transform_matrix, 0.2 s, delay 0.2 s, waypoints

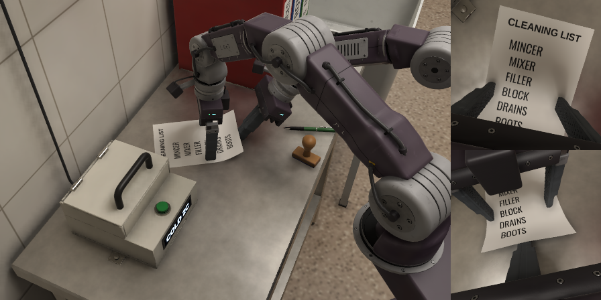R 504 285 17, 12 56 -82, 98 -21 0, 0. L 522 366 14, 1 5 -100, 98 -21 0, 104. Camera -244 612 856, 63 -24 -74, -36 -93 0
right matrix: 0.174 0.977 0.121 0.504 0.798 -0.211 0.564 0.285 0.577 -0.002 -0.817 0.017; gripper: 0.000
left matrix: 0.205 0.979 0.010 0.522 0.977 -0.205 0.051 0.366 0.052 -0.001 -0.999 0.014; gripper: 0.104

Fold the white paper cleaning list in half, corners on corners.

right matrix: 0.173 0.977 0.124 0.504 0.796 -0.213 0.566 0.285 0.580 0.000 -0.815 0.017
left matrix: 0.214 0.977 0.014 0.527 0.975 -0.214 0.050 0.387 0.052 0.003 -0.999 0.041
